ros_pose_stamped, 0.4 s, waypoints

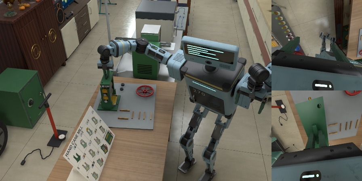R 409 -674 291, 0 1 -100, -57 82 1, 14. L 348 333 494, 0 0 -100, 0 -100 0, 110. Base. Camera 1457 558 1390, -58 -53 -62, -65 76 -3
right_pose: {position: {x: 0.4086, y: -0.6741, z: 0.2911}, orientation: {x: -0.298, y: 0.955, z: 0.006, w: 0.000}}
right_gripper: {position: 0.0136}
left_pose: {position: {x: 0.3482, y: 0.3326, z: 0.4937}, orientation: {x: -1.000, y: 0.000, z: -0.001, w: 0.000}}
left_gripper: {position: 0.1100}
base: {forward: 0.0000, left: 0.0000, turn_left: 0.000}

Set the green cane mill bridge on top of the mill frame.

right_pose: {position: {x: 0.4126, y: -0.6798, z: 0.2863}, orientation: {x: -0.298, y: 0.955, z: 0.000, w: 0.001}}
right_gripper: {position: 0.0067}
left_pose: {position: {x: 0.3475, y: 0.3335, z: 0.4937}, orientation: {x: -1.000, y: 0.000, z: -0.001, w: 0.000}}
base: {forward: 0.0001, left: 0.0000, turn_left: 0.000}
